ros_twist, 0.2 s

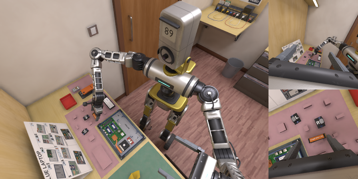R 416 -373 63, 35 -18 -92, -39 -92 3, 90. L 453 205 530, 5 -100 -7, -100 -4 -3, 110. Base. Camera 596 182 1020, -46 -38 -80, -61 79 -3

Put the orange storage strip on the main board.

right_twist: {linear: {x: 0.005, y: -0.066, z: -0.032}, angular: {x: 0.09, y: 0.06, z: 0.44}}
right_gripper: {position: 0.090}
left_twist: {linear: {x: 0.000, y: 0.000, z: 0.000}, angular: {x: 0.00, y: 0.00, z: 0.00}}
left_gripper: {position: 0.110}
cmd_vel: {linear: {x: 0.000, y: 0.000}, angular: {z: 0.00}}
